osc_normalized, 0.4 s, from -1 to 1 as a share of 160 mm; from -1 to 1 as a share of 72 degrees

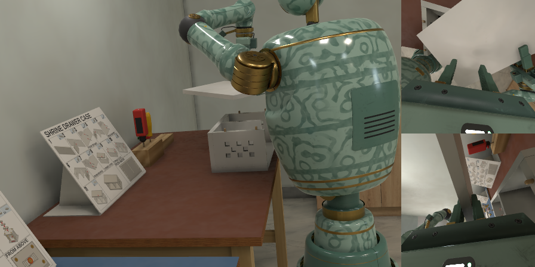R 623 -73 1066, 0 100 -3, 0 -3 -100, 17. L 472 -10 1143, 8 2 -100, 73 -68 4, 50. Base. Camera -1016 1014 1297, 86 -47 -21, -49 -86 -11

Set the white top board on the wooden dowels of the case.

[0.000, 0.000, 0.000, 0.000, 0.000, 0.000, 1.00, -0.089, -0.027, 0.006, -0.008, 0.039, 0.012, 0.09, 0.000, 0.000, 0.000]
